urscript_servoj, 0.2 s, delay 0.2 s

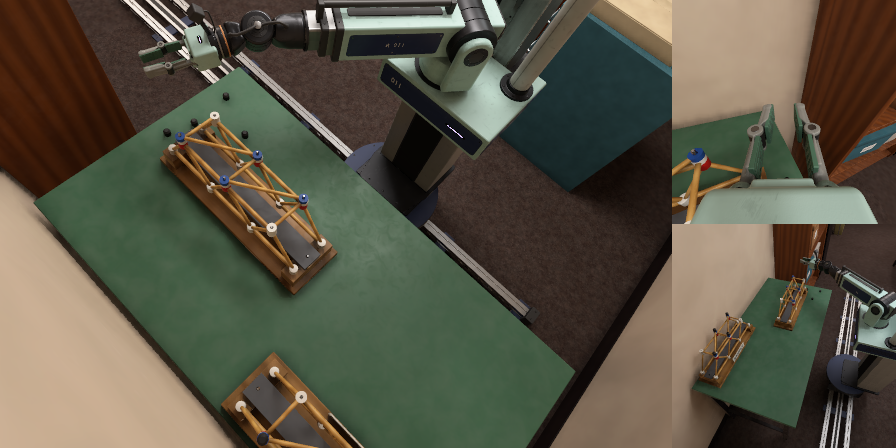R joints 36 91 10 10 -120 14 -66, 643 -376 280, 91 -40 -11, -39 -91 10, 26. Torso joints 627. Base. Camera 904 271 1012, -35 -18 -92, -68 72 12
servoj([0.6356, 1.5869, 0.010, 0.010, -2.0953, 0.2495, -1.1561])
rq_move(187)
set_torso([0.627])
set_base([0.000, 0.000, 0.0000])

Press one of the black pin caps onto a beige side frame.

servoj([0.7567, 1.5325, 0.010, 0.010, -2.3632, 0.5755, -0.9833])
